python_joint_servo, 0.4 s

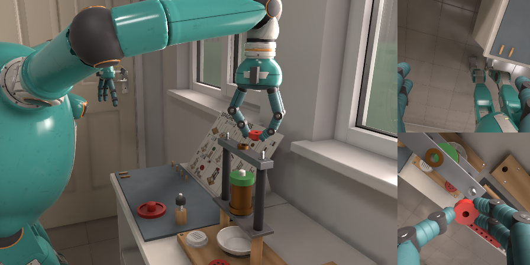R joints 80 108 -64 76 -75 99 -133, 363 -620 348, 0 0 -100, 55 -83 0, 20, tips 0 -18 145, 12 19 146, -12 19 146. L joints 87 80 -56 127 -75 95 -22, 358 234 288, 0 0 -100, 0 -100 0, 126, tips 0 75 145, 12 -74 147, -12 -74 147. Torso joints 472. Base. Camera -101 -1084 521, 55 79 -27, 82 -57 1
right.servo_j([1.399, 1.888, -1.113, 1.327, -1.300, 1.731, -2.322])
right.gripper.move(0.020)
right.move_thumb(0.000, -0.018, 0.145)
right.move_index(0.012, 0.019, 0.146)
right.move_middle(-0.012, 0.019, 0.146)
left.servo_j([1.510, 1.399, -0.976, 2.213, -1.313, 1.661, -0.379])
left.gripper.move(0.126)
left.move_thumb(0.000, 0.075, 0.145)
left.move_index(0.012, -0.074, 0.147)
left.move_middle(-0.012, -0.074, 0.147)
torso.move(0.472)
base.move(0.000, 0.000, 0.000)

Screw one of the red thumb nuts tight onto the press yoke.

right.servo_j([1.399, 1.872, -1.112, 1.310, -1.316, 1.729, -2.328])
right.gripper.move(0.005)
right.move_thumb(0.000, 0.008, 0.132)
right.move_index(0.012, -0.003, 0.137)
right.move_middle(-0.012, -0.005, 0.137)
left.servo_j([1.510, 1.398, -0.976, 2.212, -1.313, 1.661, -0.379])
